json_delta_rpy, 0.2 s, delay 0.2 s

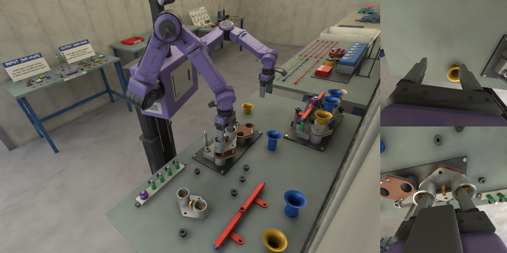R 379 -103 149, 0 0 -100, -27 -96 0, 63. L 468 380 141, 0 0 -100, -27 -96 0, 78. Base. Camera 634 -841 781, -41 70 -59, 89 44 -10

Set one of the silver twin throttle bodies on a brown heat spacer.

{"right": {"position": {"x": -0.3, "y": 0.1, "z": -4.5}, "grip": 0.24}}
